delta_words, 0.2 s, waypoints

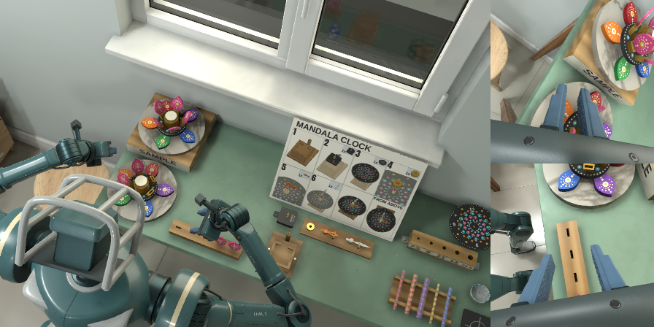R -33 1633 727, -49 82 29, 35 -12 93, 48. L -319 1636 962, 39 78 49, 90 -42 -4, 16. Base. Camera 1759, 6 87 50, 100 -7 0

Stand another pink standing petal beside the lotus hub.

R right 51 down 8 near 20 tipnear 5 cw 1 tipright 1 L right 0 B500500500
